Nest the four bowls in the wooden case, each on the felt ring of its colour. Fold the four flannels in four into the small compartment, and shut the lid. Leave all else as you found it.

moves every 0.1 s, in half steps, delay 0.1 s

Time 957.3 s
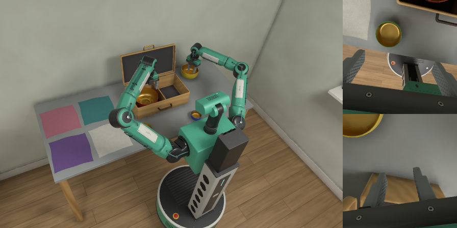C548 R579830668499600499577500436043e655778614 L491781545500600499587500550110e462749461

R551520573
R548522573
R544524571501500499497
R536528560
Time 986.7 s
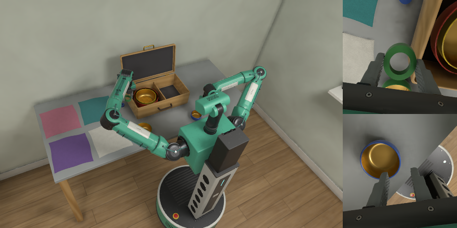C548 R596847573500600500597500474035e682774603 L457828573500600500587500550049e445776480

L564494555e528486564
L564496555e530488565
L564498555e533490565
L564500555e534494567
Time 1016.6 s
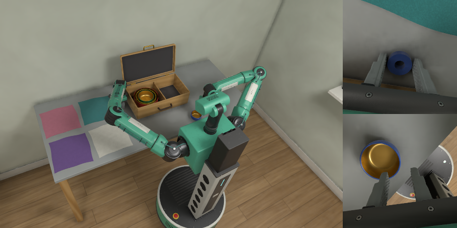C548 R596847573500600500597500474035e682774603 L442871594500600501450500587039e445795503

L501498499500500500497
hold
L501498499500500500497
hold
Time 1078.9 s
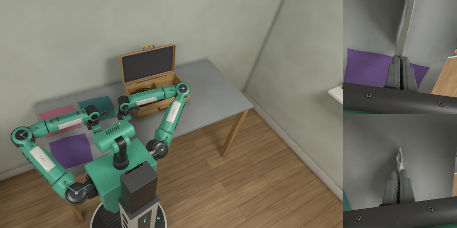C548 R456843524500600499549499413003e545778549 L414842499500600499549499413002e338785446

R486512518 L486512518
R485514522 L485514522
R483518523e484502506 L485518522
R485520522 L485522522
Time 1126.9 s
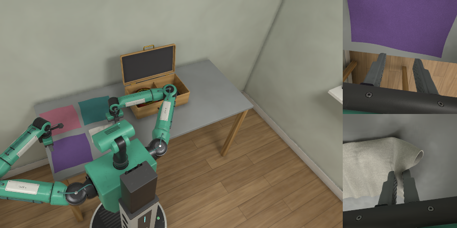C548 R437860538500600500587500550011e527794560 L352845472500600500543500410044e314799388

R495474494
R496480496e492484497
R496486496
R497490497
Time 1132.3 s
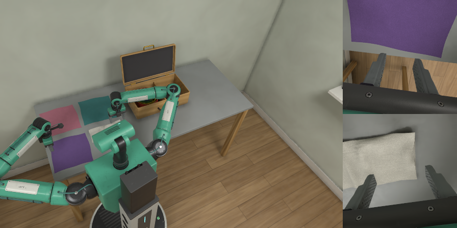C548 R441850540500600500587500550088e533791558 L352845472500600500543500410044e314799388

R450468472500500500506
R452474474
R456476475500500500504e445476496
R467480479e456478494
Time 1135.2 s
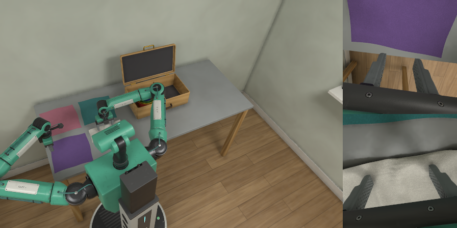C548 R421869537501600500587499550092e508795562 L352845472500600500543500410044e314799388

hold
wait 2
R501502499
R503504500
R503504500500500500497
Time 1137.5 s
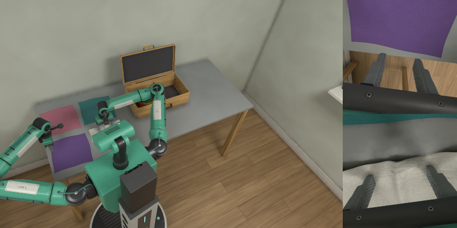C548 R421871537501600501587499550084e508796562 L352845472500600500543500410044e314799388

hold
R503504500
hold
R501504499500500500494
hold
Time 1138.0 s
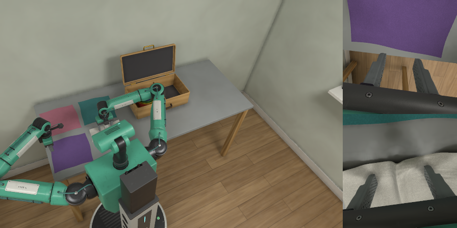C548 R421871537501600501587499550071e508796562 L352845472500600500543500410044e314799388

hold
hold
R503504500500500500494
hold
hold
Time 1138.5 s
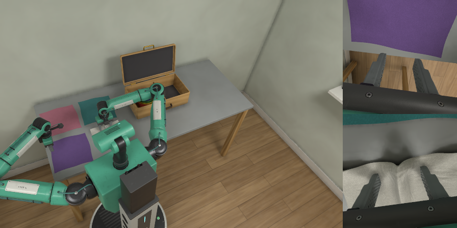C548 R421871537501600501587499550066e508796562 L352845472500600500543500410044e314799388

hold
R503506500500500500494
hold
R501504499
hold
R503504500500500500493
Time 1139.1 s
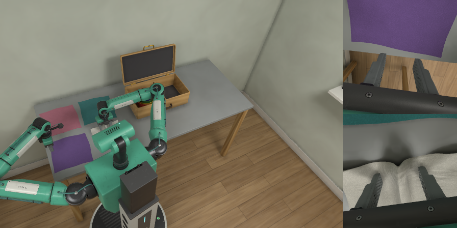C548 R421871537501600501587499550060e508796562 L352845472500600500543500410044e314799388

hold
hold
hold
R501506499500500500494
hold
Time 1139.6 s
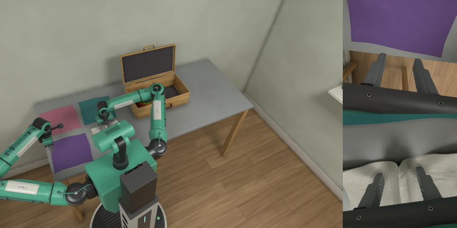C548 R421871537501600501587499550047e508796562 L352845472500600500543500410044e314799388

R503504500
hold
R501504499500500500494
hold
hold
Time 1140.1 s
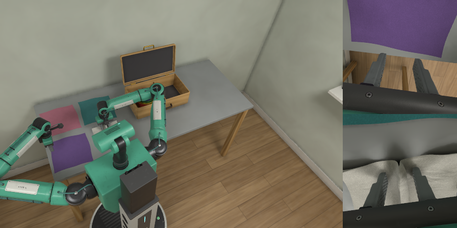C548 R421871537501600501587499550041e508796562 L352845472500600500543500410044e314799388

hold
R503504500500500500494
hold
hold
R503506500
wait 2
R503498500500500500503
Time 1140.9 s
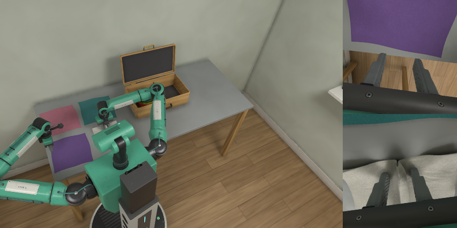C548 R421871537501600501587499550036e508796562 L352845472500600500543500410044e314799388

R503494500500500500509
R501490499
R503484497500500500506
R505484493
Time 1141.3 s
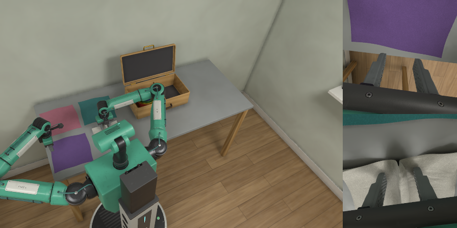C548 R421870537501600501587499550051e508796562 L352845472500600500543500410044e314799388

R507488490500500500504
R511492485
R512494481
R514498479
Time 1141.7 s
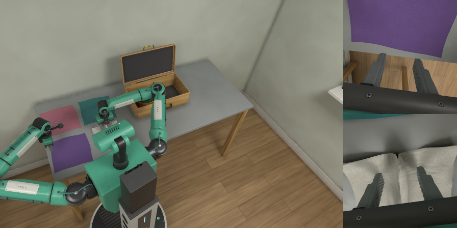C548 R422868535501600500587499550055e509795562 L352845472500600500543500410044e314799388

R512502481
R509506486
R506508492
R503506494
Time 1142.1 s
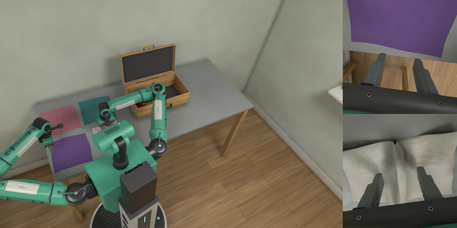C548 R424868532501600501587499550055e510795562 L352845472500600500543500410044e314799388

hold
hold
hold
R501500501500500500492
R501500501500500500484
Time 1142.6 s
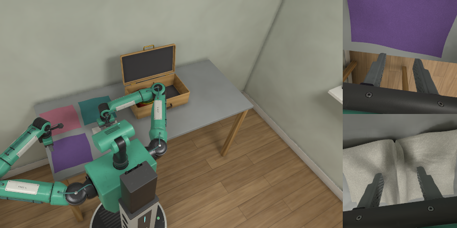C548 R424869531501600500587499550055e510795562 L352845472500600500543500410044e314799388

R501502499
hold
R501502499
hold
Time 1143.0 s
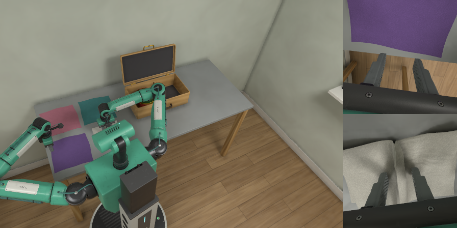C548 R424870531501600500587499550039e509795562 L352845472500600500543500410044e314799388

hold
R501498499
hold
R501500499
R501502499
R501502499
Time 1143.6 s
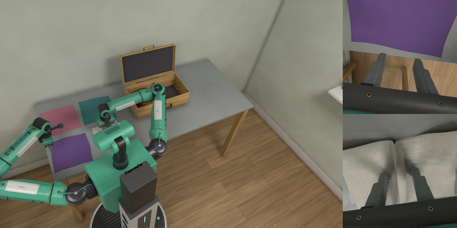C548 R424870531501600500587499550039e509796562 L352845472500600500543500410044e314799388

R501502499
R501504499
hold
hold
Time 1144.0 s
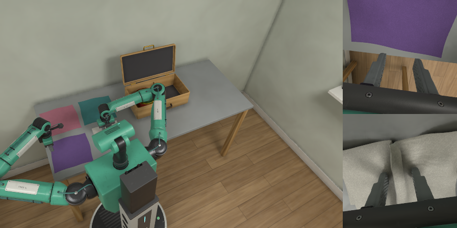C548 R424871531501600500587499550039e509796562 L352845472500600500543500410044e314799388

hold
R503502500500500500492
hold
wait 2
R501502499500500500495
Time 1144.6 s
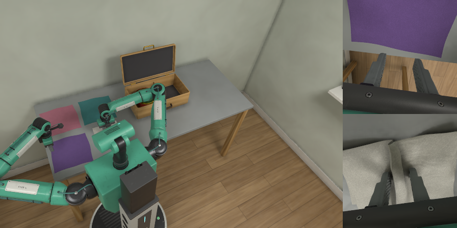C548 R424871531501600500587499550031e509796562 L352845472500600500543500410044e314799388

hold
hold
hold
R501504499500500500493
hold
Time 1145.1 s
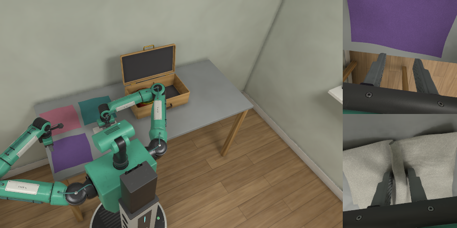C548 R424871531501600500587499550026e509796562 L352845472500600500543500410044e314799388

R503502500
hold
R501502499500500500495
hold
hold
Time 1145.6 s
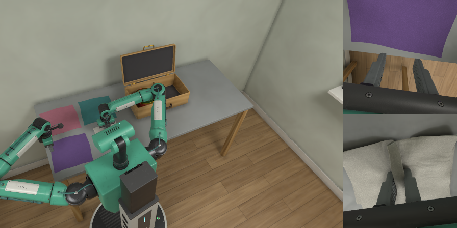C548 R424871531501600500587499550015e509796562 L352845472500600500543500410044e314799388

hold
R503502500500500500495
hold
hold
hold
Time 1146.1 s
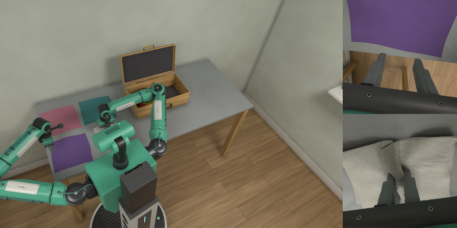C548 R424871531501600500587499550013e509796562 L352845472500600500543500410044e314799388

R503504500500500500494
R503504500500500500494
R501502499500500500494
R501502499500500500494
R503502500500500500495
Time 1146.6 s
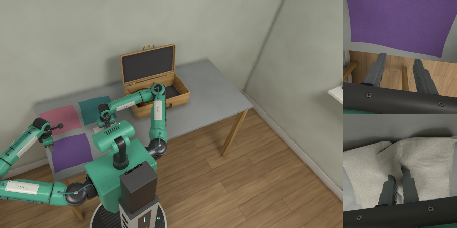C548 R424871531501600500587499550011e509796562 L352845472500600500543500410044e314799388

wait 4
R501498499
hold
R501492499
R503484500
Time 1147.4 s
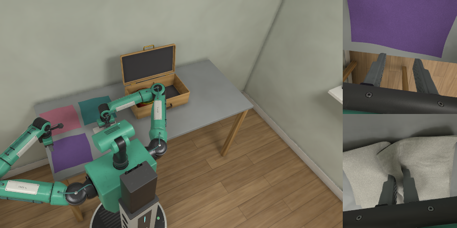C548 R424870531501600500587499550011e509796562 L352845472500600500543500410044e314799388

R503480500
R501478499
R501478499
R501478499
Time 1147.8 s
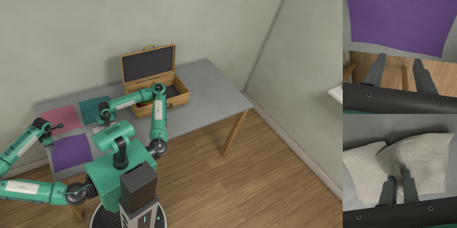C548 R424866531501600500587499550011e510794562 L352845472500600500543500410044e314799388

R501476499
R501476499
R503480500
R503484500
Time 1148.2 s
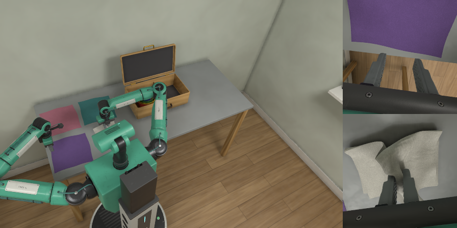C548 R424861531501600500587499550011e511793561 L352845472500600500543500410044e314799388

R501488499
R501492499
hold
hold
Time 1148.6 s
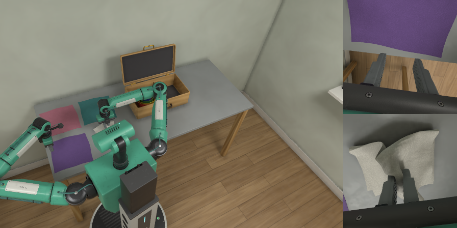C548 R424860531501600500587499550011e511792561 L352845472500600500543500410044e314799388

R501498499
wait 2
R501500499
R501502499
R501508499
R501512499
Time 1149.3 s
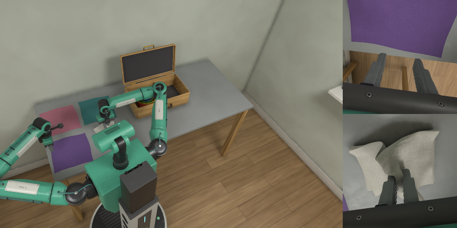C548 R424861531501600500587499550011e511792561 L352845472500600500543500410044e314799388

R501514499
R501516499
R501518499e496504501
R503520500
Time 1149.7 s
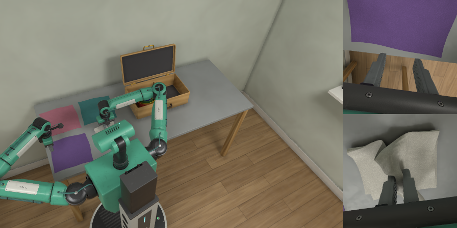C548 R424865531501600500587499550011e510794561 L352845472500600500543500410044e314799388

R501518499
R501518499
R501514499
R501512499
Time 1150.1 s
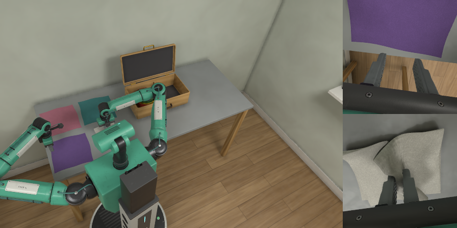C548 R424869531501600500587499550011e510795562 L352845472500600500543500410044e314799388

R501508499
R503506500
hold
hold
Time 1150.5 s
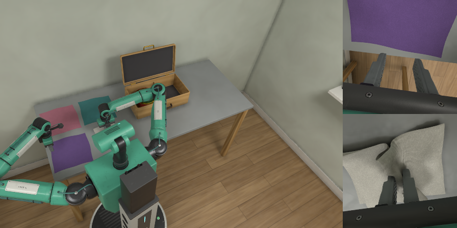C548 R424870531501600500587499550011e510796562 L352845472500600500543500410044e314799388

hold
hold
R500502500
hold
R501502499
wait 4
R501502499500500500510
R501502499500500500508
hold
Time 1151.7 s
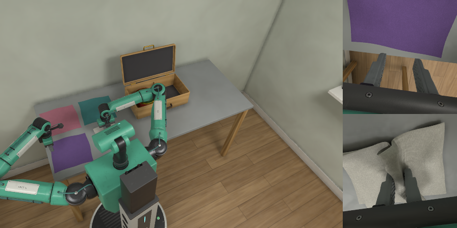C548 R424871531501600500587499550019e509796562 L352845472500600500543500410044e314799388

hold
R501500499500500500505
hold
R500502500
R500502500
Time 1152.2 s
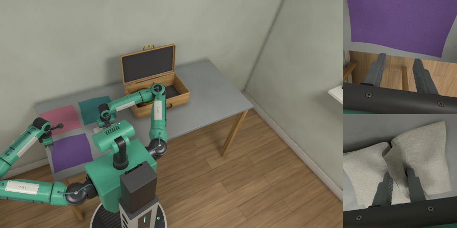C548 R424871531501600500587499550024e509797562 L352845472500600500543500410044e314799388

R501504499500500500506
hold
hold
hold
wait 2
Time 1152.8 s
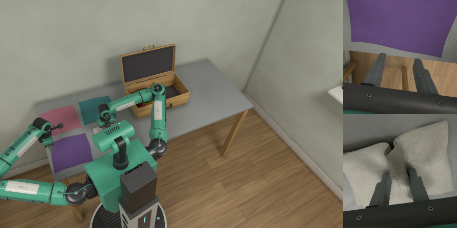C548 R424871531501600500587499550030e509797562 L352845472500600500543500410044e314799388

R503502500500500500494
R506502500
R507502502500500500494
R508504503
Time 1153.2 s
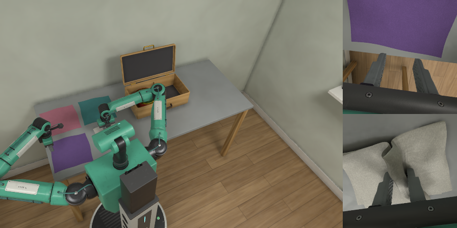C548 R425871531501600500587499550018e510797562 L352845472500600500543500410044e314799388

R508504503500500500494
R508502503
R507504502500500500496
hold
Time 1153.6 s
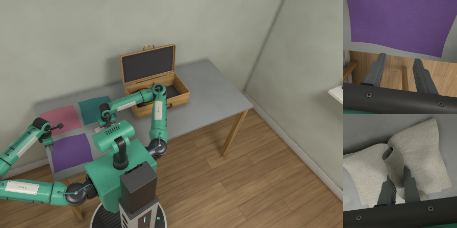C548 R425871532501600500587499550011e511797562 L352845472500600500543500410044e314799388

R503504500
hold
R503502500500500500495
R503502500500500500495
hold
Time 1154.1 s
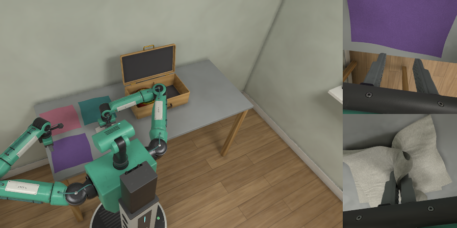C548 R426871532501600500587499550005e511797562 L352845472500600500543500410044e314799388

hold
hold
R501504501501500499490
hold
hold
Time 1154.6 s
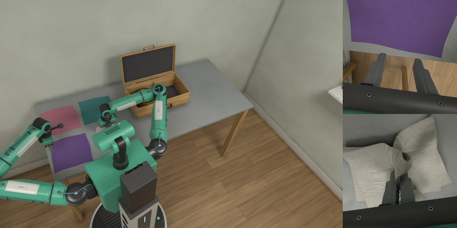C548 R426871532501600500586499550004e511797562 L352845472500600500543500410044e314799388

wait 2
R503498500
R503496500
R503492500
R503486500
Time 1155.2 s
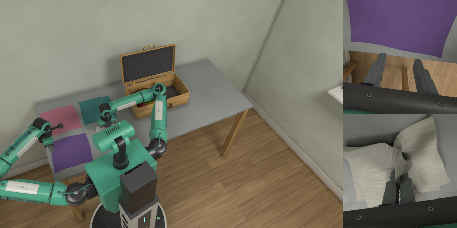C548 R426870532501600500586499550004e511797562 L352845472500600500543500410044e314799388

R503478500
R501472499
R501466499
R501464499
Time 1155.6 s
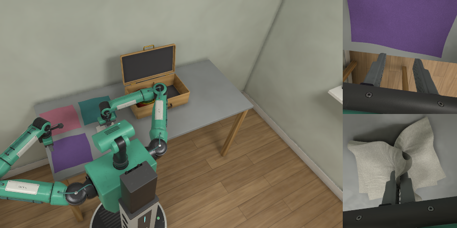C548 R426864532501600500587499550004e512794562 L352845472500600500543500410044e314799388

R501462499
R501464499
R503462500
R503462500e503480494
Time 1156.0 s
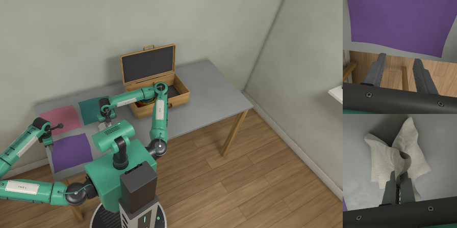C548 R426856532501600500586499550004e513791561 L352845472500600500543500410044e314799388

R501464499
R503464497
R501464499
R501464499
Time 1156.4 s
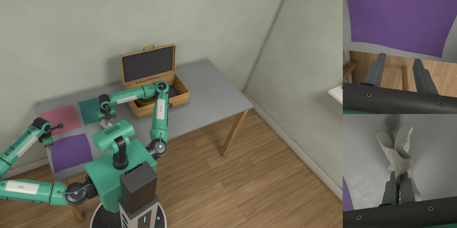C548 R426849532501600500587499550004e514787559 L352845472500600500543500410044e314799388

R501466499
R501470499
R501476499
R503480500
